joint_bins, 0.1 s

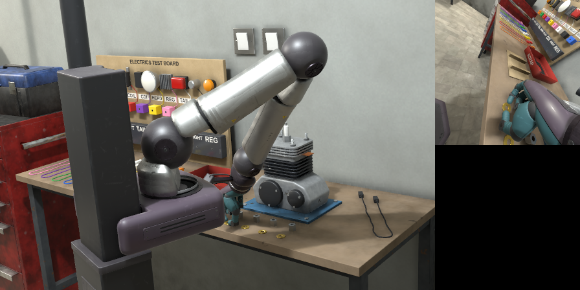R joints 32 61 44 134 1 -7 -90, 309 168 797, 0 0 -100, 14 99 0, 8, tips 18 30 107, 18 62 108, 6 43 68, -10 40 60, -21 39 54. Torso joints 696. Base. Camera -523 -1169 1451, 50 82 -26, 84 -54 -7

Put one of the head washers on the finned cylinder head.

129 124 130 129 129 130 129 0 128 128 128 128 128 128 128 128 128 128 128 128 128 128 128 128 128 128 128
